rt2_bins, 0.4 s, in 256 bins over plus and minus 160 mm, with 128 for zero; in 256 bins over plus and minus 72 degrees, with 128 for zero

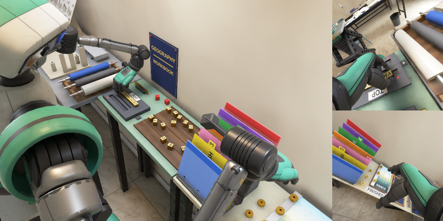R 380 -459 1093, 0 0 -100, 100 0 0, 96, tips 15 -12 123, 21 106 124, 4 106 125, -13 107 122, -28 104 102. L 453 359 838, -2 17 -98, 100 4 -1, 12, tips 15 -28 124, 16 -67 125, 6 -43 69, -10 -41 60, -22 -41 54. Base. Camera 24 -621 1585, 44 63 -64, 82 -58 0

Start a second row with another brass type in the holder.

0 128 128 128 128 128 128 0 128 128 128 128 128 128 128 128 128 128 128 128 128 128 128 130 102 149 126 127 129 239 128 122 127 128 133 127 128 128 129 128 129 129 128 129 130 128 128 128
